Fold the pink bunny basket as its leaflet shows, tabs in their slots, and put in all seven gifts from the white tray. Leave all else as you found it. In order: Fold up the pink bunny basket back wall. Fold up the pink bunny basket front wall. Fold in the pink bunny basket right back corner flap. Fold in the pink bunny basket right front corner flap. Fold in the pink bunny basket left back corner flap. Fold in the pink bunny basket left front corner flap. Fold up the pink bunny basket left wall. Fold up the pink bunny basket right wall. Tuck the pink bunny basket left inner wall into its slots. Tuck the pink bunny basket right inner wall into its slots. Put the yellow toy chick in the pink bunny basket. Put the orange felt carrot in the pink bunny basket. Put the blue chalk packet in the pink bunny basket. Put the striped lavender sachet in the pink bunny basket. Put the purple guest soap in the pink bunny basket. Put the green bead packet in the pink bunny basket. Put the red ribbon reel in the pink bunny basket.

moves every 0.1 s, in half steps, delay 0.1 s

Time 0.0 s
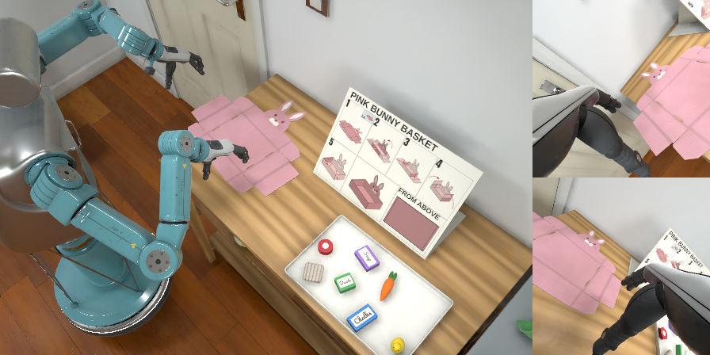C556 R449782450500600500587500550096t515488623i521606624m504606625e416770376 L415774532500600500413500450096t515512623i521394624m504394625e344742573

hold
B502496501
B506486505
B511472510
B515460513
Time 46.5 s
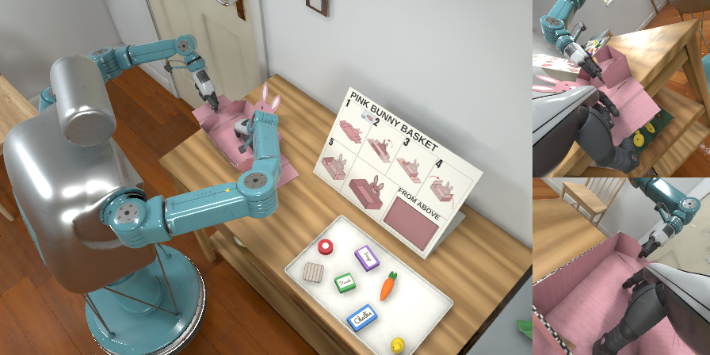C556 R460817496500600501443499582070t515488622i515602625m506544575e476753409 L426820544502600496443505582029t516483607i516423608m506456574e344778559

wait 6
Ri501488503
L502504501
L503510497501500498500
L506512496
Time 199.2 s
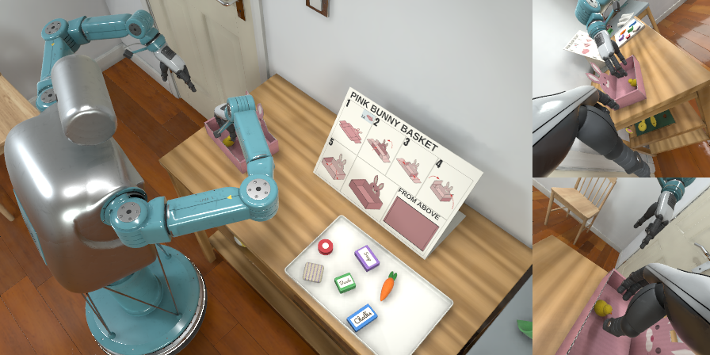C556 R449797494500600501453499588052t515515625i521584625m504580625e476755406 L406788541499600500413499549072t515512623i516394623m507456575e317751563

R581478407499556502500i500497500e501476380
R581486407499558502500e492486388
R581490407498558499500e484490391
R579494406498556499500e477494399
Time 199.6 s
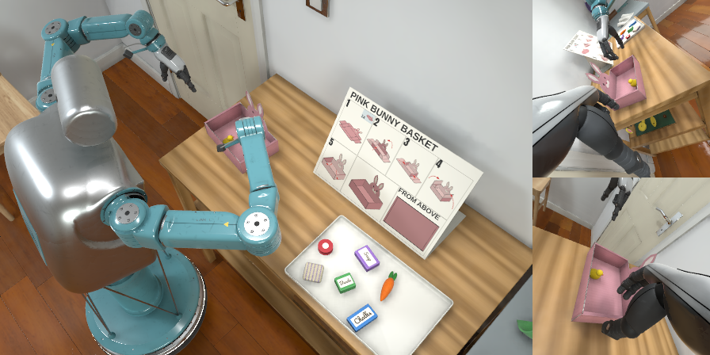C556 R466792474499600502493498600054t515513625i521582625m504581625e477750381 L406788541499600500413499549072t515512623i516394623m507456575e317751563

R578496404500556500500e470496407
R578500404500558500500
R578500404498558499500
R578500404498558499500
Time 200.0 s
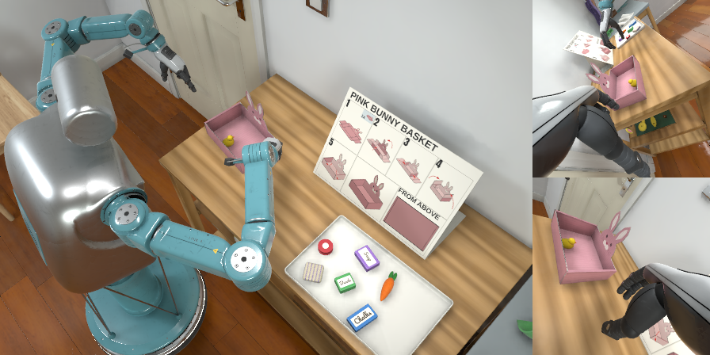C556 R483792454500600502535498594054t515512625i521581625m504581625e471749360 L406787540499600500413499549072t515512623i516394623m507456575e317751563

R578500404498558499500
R578500404498556499500
R578500404500556500500
R578502404500558500500
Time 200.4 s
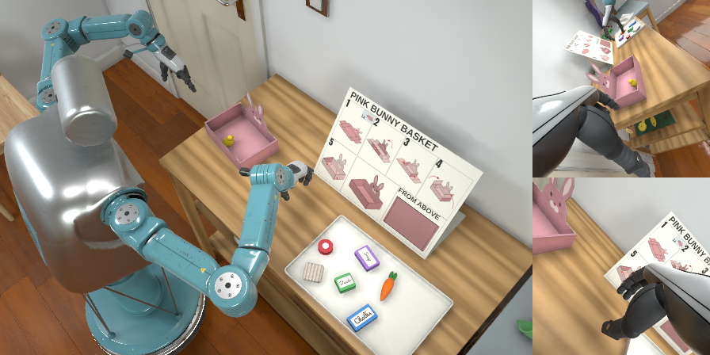C556 R499792433501600501570499571054t515512625i521581625m504581625e463751346 L406787541499600500413499549072t515512623i516394623m507456575e317751563

R578504404498558499500
R580506405498558499500
R578510404498556499500
R578510404498556499500
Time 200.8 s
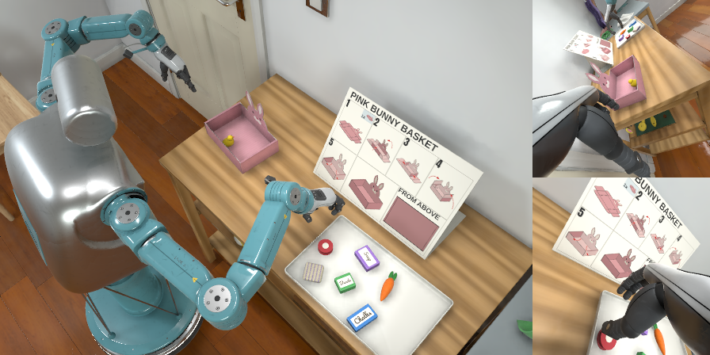C556 R516793412501600501593499536054t515512625i521581625m504581625e457752340 L406787541499600500413499549072t515512623i516394623m507456575e317751563

R578510404498558499500
R578510404501558498500
R578512404499558497500
R579512406498558499500e522496521
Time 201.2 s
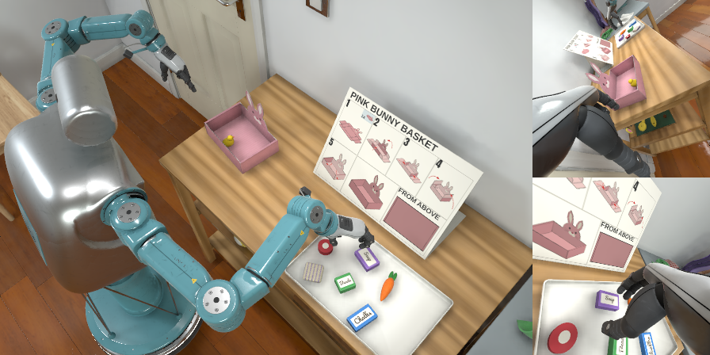C556 R532795391501600501600499494054t515512625i521581625m504581625e457752339 L406787541499600500413499549072t515512623i516394623m507456575e317751563

R579512406498556499500e527494530
R579508406498556499500
R573510412498554499500
R547508445499534497500
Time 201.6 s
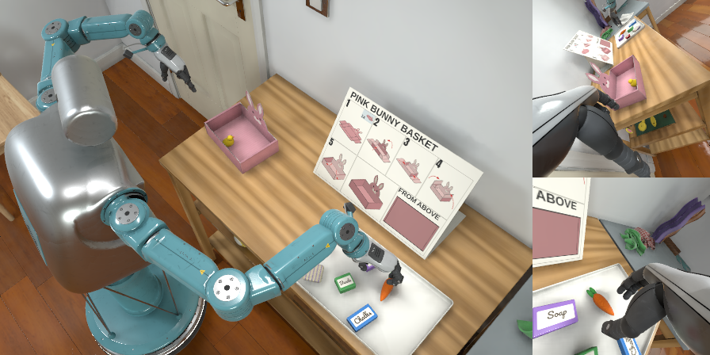C556 R549797371500600500589500454054t515512625i521581625m504581625e462752345 L406787540499600500413499549072t515512623i516394623m507456575e317751563

R518502481499512497500
hold
hold
hold
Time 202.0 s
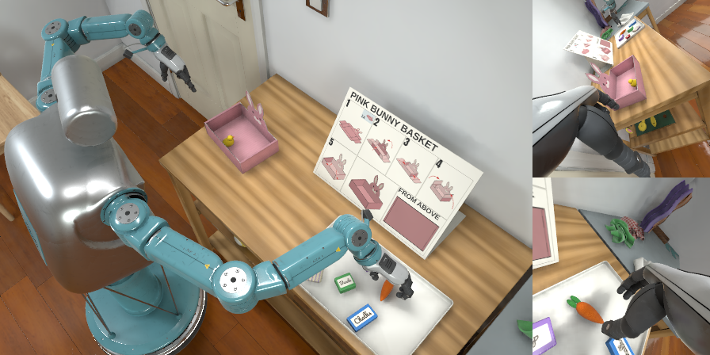C556 R553798366501600500583499445054t515512625i521581625m504581625e465752349 L406787541499600500413499549072t515512623i516394623m507456575e317751563

hold
hold
R501500503
hold
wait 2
